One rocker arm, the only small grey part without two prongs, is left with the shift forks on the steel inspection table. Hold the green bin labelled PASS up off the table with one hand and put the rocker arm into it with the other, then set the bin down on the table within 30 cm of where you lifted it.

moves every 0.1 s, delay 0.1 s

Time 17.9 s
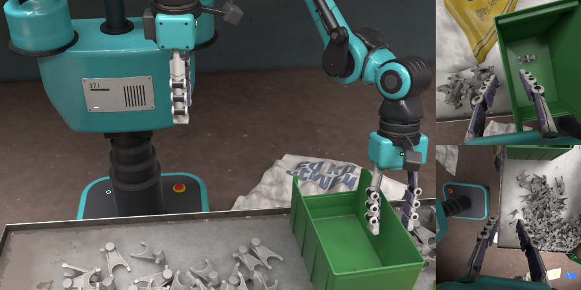C538 R484605416500600500497500400040e418522499 L574658404504595469401498484051e519541491

L497443519
L497438521
L497436522
L497441520
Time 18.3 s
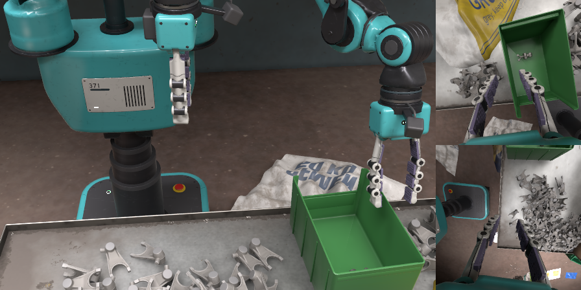C538 R484605416500600500497500400040e418522499 L574641409505595469401500484051e513528501

L497448518
L497462513
L498477508
hold
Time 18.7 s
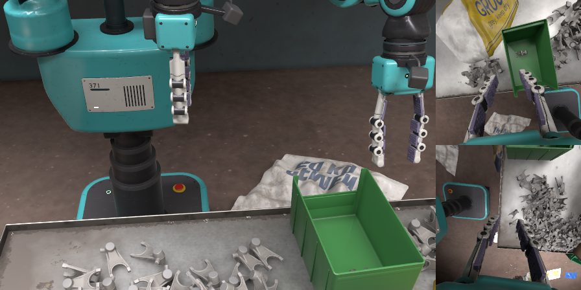C538 R484605416500600500497500400040e418522499 L573626414505595469401500484051e508522508

hold
hold
hold
hold
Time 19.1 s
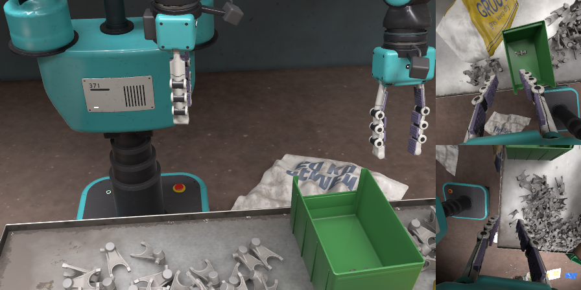C538 R484605416500600500497500400040e418522499 L573625415505595469401500484051e508521508

hold
hold
hold
hold
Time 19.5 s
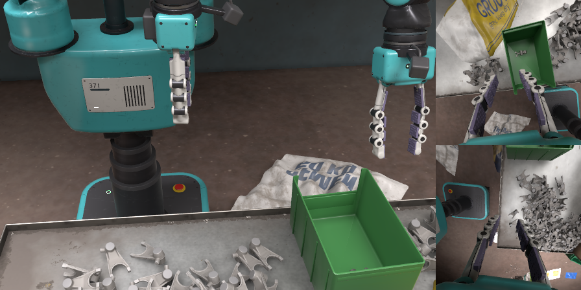C538 R484605416500600500497500400040e418522499 L573625415505595469401500484051e508521508

hold
hold
hold
hold
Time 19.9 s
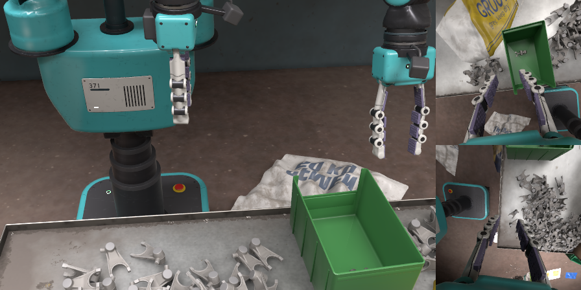C538 R484605416500600500497500400040e418522499 L573625415505595469401500484051e508521508

done
